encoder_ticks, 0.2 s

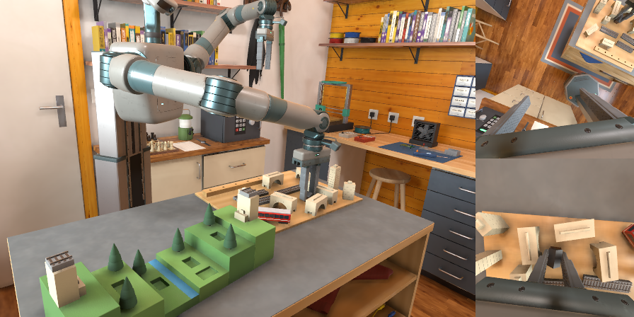R joints 84 16 -101 68 -90 76 -91, 710 -82 29, 0 0 -100, -60 -80 0, 31. L joints -5 124 30 119 -49 92 -140, 388 401 435, 0 0 -100, 0 -100 0, 128. Torso joints 778. Base. Camera 835 -1153 470, -32 90 -29, 94 35 4
3007,2234,896,2823,1023,2909,1012,31,1995,3459,2386,3399,1485,3095,454,128,778,0,0,2048

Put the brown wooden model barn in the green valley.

3011,2236,897,2829,1024,2912,1013,0,1995,3459,2386,3399,1485,3095,454,128,778,0,0,2048
